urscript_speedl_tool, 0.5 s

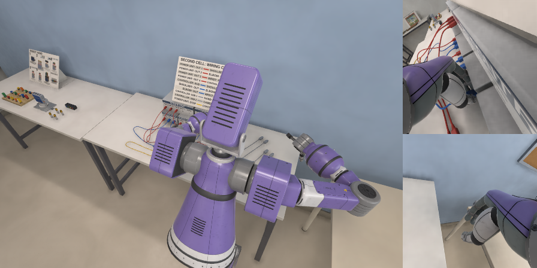R 503 921 764, -2 100 9, 90 -2 43, 25, tips 15 27 124, 24 67 125, 7 66 125, -10 41 66. L -28 1073 1153, 5 99 11, 90 0 -43, 9, tips 13 -34 124, 23 -57 125, 7 -58 126, -11 -43 56. Base. Camera 1113, -2 69 72, 100 3 0

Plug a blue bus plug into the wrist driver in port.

speedl(in_tool([0.000, 0.000, 0.000, 0.00, 0.00, 0.00]), a=5) # right
rq_move(187) # right
set_thumb([0.000, 0.000, 0.000]) # right
set_index([0.000, 0.000, 0.000]) # right
set_middle([0.000, 0.000, 0.000]) # right
set_ring([0.000, 0.000, 0.000]) # right
speedl(in_tool([0.012, 0.008, 0.001, 0.00, 0.00, 0.00]), a=5) # left
rq_move(255) # left
set_thumb([0.002, -0.002, -0.001]) # left
set_index([0.000, 0.000, 0.000]) # left
set_middle([0.000, 0.000, 0.000]) # left
set_ring([0.000, -0.002, -0.002]) # left
set_base([0.000, 0.000, 0.000])
